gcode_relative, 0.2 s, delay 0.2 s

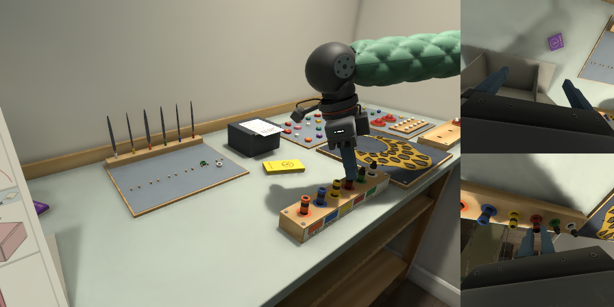R 532 -288 77, -29 -17 -94, 50 -87 0, 14. L 818 332 237, 0 0 -100, 0 -100 0, 110. Base. Camera 297 182 349, 73 -52 -45, -58 -81 -1

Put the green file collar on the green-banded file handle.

T1 G91 G1 X0.6 Y0.9 Z3.6 A0.1 B-0.4 C1.0 S25.5
